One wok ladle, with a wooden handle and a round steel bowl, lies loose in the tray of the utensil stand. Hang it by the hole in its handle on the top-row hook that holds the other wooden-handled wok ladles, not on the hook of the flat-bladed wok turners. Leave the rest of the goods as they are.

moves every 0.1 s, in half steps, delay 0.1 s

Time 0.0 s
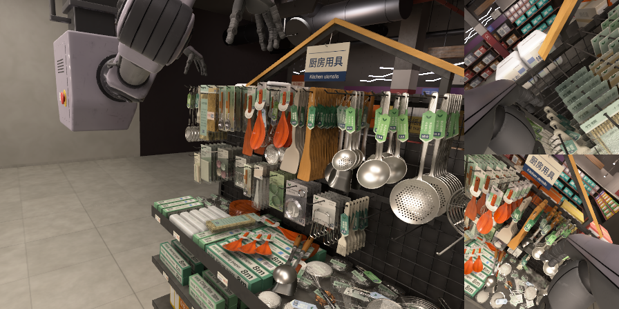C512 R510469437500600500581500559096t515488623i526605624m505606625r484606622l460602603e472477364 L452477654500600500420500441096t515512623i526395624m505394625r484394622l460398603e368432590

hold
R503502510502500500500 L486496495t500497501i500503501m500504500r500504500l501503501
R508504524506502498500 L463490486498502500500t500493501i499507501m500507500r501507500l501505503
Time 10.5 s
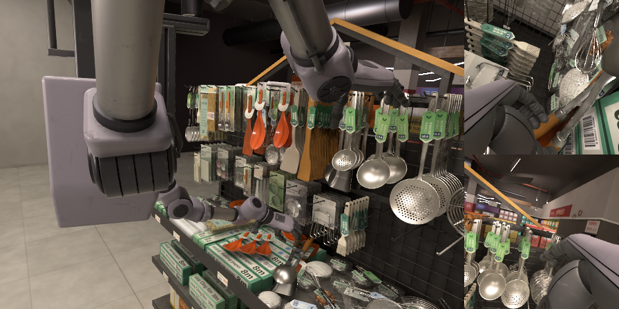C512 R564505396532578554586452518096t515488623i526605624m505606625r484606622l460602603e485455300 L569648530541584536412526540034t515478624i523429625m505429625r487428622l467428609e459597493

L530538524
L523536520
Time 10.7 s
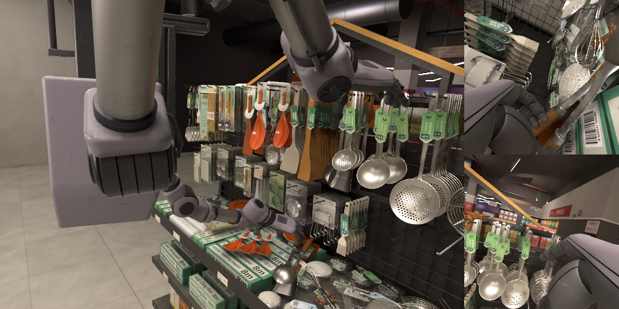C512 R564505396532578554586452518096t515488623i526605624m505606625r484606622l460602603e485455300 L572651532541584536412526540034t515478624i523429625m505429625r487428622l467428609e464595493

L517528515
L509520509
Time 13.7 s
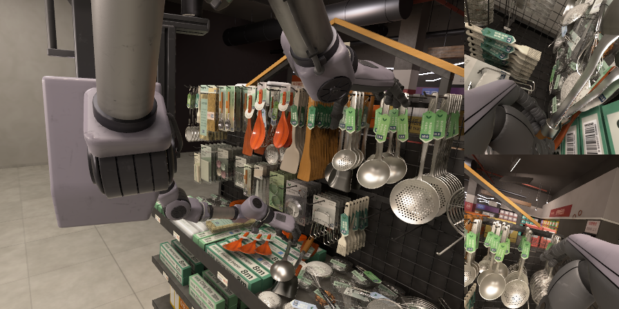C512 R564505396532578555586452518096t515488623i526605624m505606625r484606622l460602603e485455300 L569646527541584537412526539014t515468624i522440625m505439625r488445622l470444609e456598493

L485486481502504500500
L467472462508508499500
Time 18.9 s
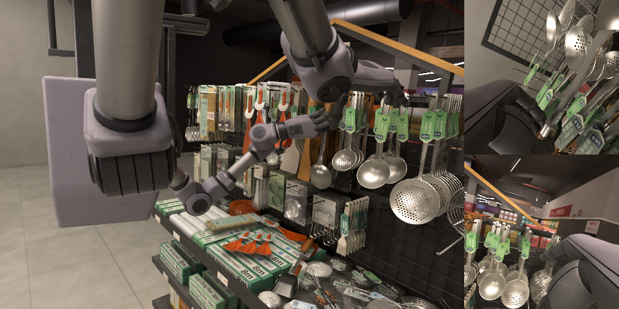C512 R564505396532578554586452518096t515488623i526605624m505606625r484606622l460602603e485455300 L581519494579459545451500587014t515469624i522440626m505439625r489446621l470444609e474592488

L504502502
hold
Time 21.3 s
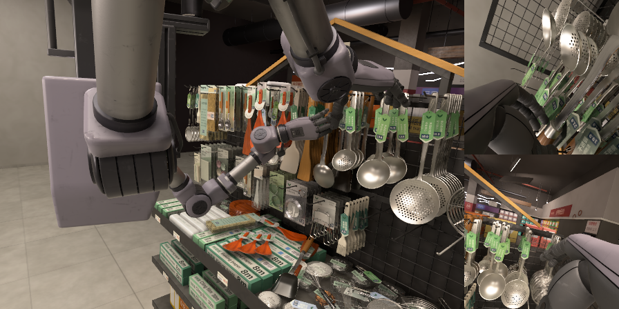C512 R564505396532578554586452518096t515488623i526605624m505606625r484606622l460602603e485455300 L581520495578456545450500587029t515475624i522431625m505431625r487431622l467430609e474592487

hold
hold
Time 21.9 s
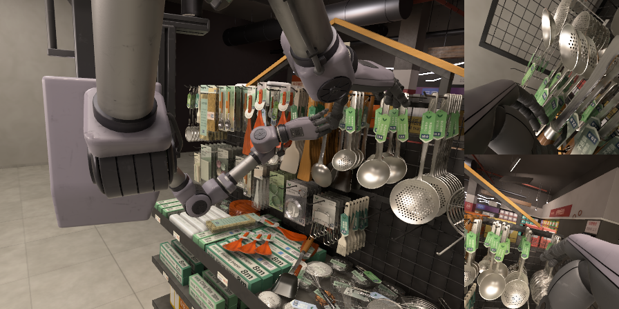C512 R564505396532578554586452518096t515488623i526605624m505606625r484606622l460602603e485455300 L581520496578456545450500587029t515475624i522431625m505431625r487431622l467430609e474592487

L475502484
L458506473
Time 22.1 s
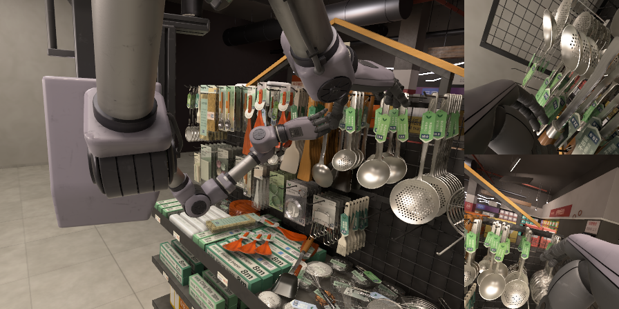C512 R564505396532578554586452518096t515488623i526605624m505606625r484606622l460602603e485455300 L580520495578456545450500587029t515475624i522431625m505431625r487431622l467430609e473593487

L441508464
L431512457
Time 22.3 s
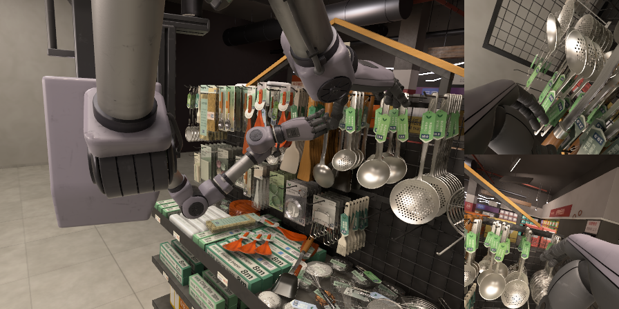C512 R564505396532578554586452519096t515488623i526605624m505606625r484606622l460602603e485455300 L576520493578456545450500587029t515475624i522431625m505431625r487431622l467430609e470594487

L429512455
L437512460
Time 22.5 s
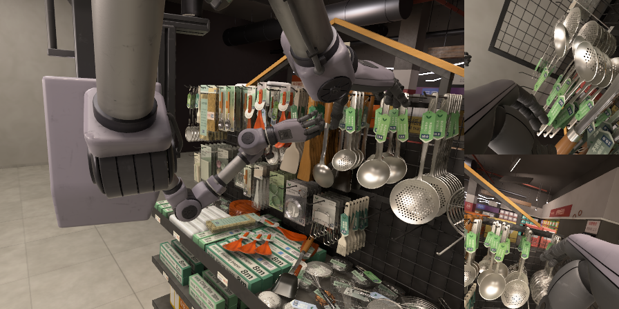C512 R564505396532578554586452519096t515488623i526605624m505606625r484606622l460602603e485455300 L569521488578456545450500587029t515475624i522431625m505431625r487431622l467430609e464597487

L450510469
L466506478
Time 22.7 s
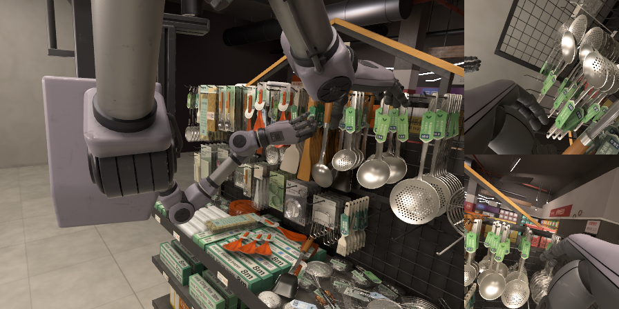C512 R564505396532578554586452519096t515488623i526605624m505606625r484606622l460602603e485455300 L562523484578456545450500587029t515475624i522431625m505431625r487431622l467430609e459600487

hold
hold
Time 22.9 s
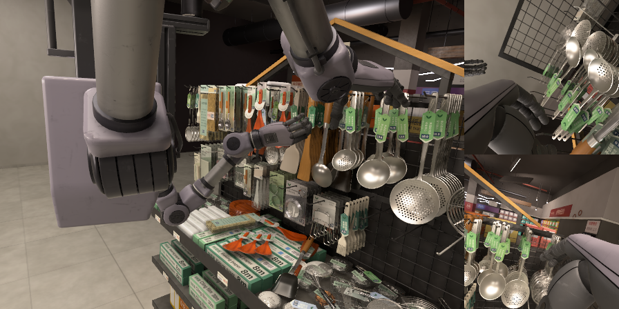C512 R564505396532578554586452519096t515488623i526605624m505606625r484606622l460602603e485455300 L558524481578456545450500587029t515475624i522431625m505431625r487431622l467430609e456601487

hold
hold
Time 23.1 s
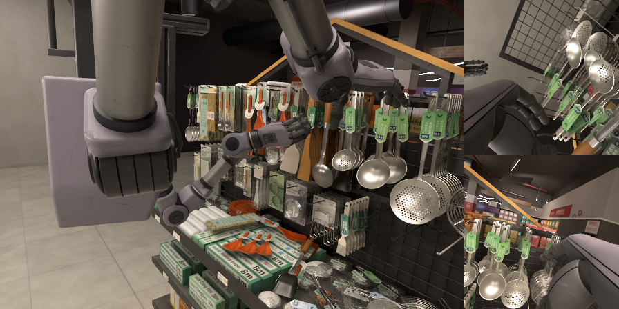C512 R564505396532578554586452518096t515488623i526605624m505606625r484606622l460602603e485455300 L558524481578456545450500587029t515475624i522431625m505431625r487431622l467430609e455601487

hold
hold
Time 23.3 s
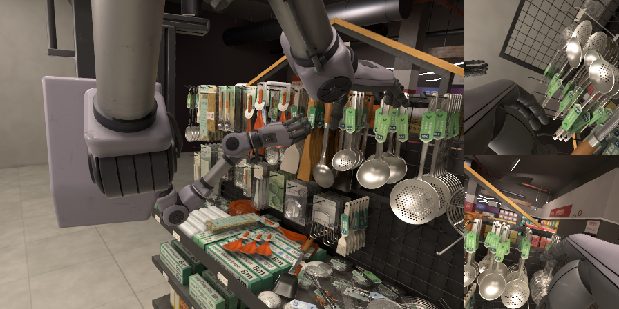C512 R564505396532578554586452518096t515488623i526605624m505606625r484606622l460602603e485455300 L558524481578456545450500587029t515475624i522431625m505431625r487431622l467430609e455601487

hold
hold
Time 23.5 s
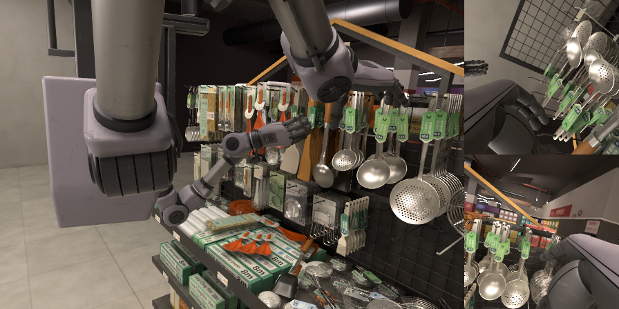C512 R564505396532578554586452518096t515488623i526605624m505606625r484606622l460602603e485455300 L558524481578456545450500587029t515475624i522431625m505431625r487431622l467430609e455601487

hold
hold
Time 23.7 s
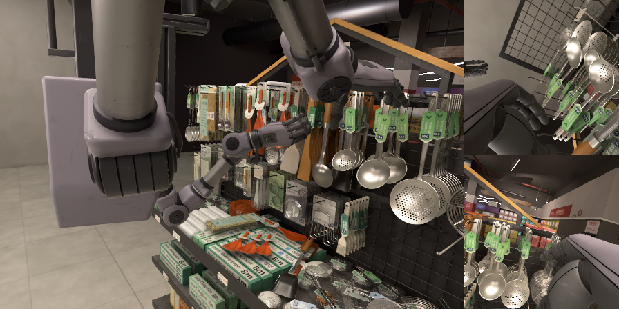C512 R564505396532578554586452518096t515488623i526605624m505606625r484606622l460602603e485455300 L558524481578456545450500587029t515475624i522431625m505431625r487431622l467430609e455601487

hold
hold
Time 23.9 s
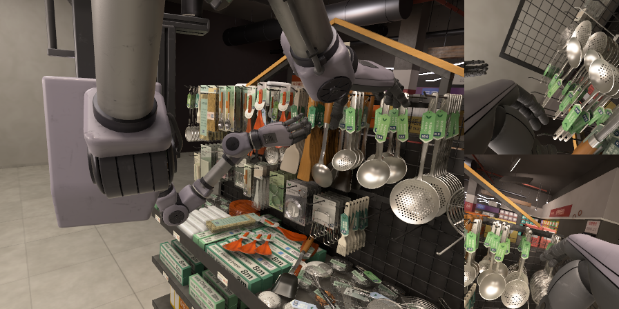C512 R564505396532578554586452518096t515488623i526605624m505606625r484606622l460602603e485455300 L558523481578456545450500587029t515475624i522431625m505431625r487431622l467430609e455601487

hold
hold
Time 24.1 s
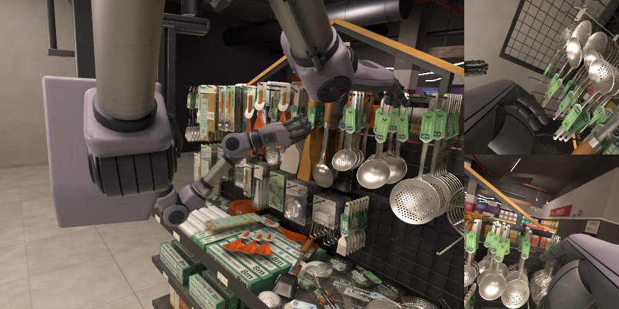C512 R564505396532578554586452518096t515488623i526605624m505606625r484606622l460602603e485455300 L558523481578456545450500587029t515475624i522431625m505431625r487431622l467430609e455601487

hold
hold
hold
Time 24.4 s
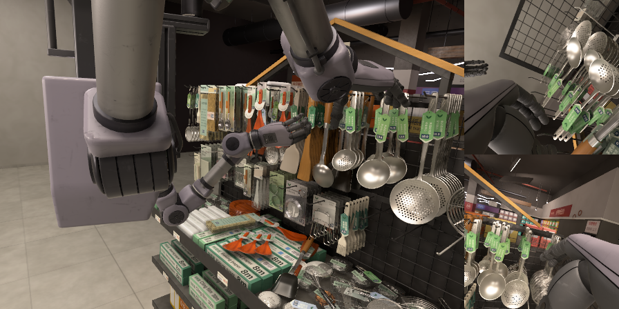C512 R564505396532578554586452518096t515488623i526605624m505606625r484606622l460602603e485455300 L558523481578456545450500587029t515475624i522431625m505431625r487431622l467430609e455601487

hold
hold
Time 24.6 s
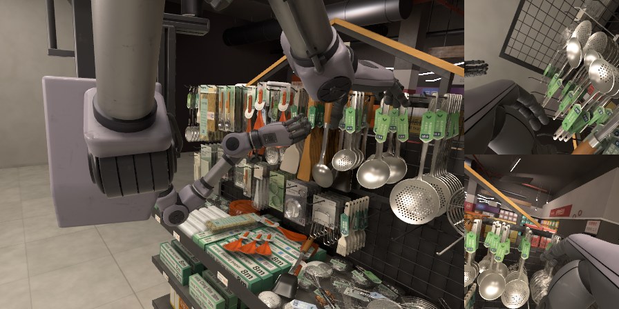C512 R564505396532578554586452518096t515488623i526605624m505606625r484606622l460602603e485455300 L558523481578456545450500587029t515475624i522431625m505431625r487431622l467430609e455601487

done
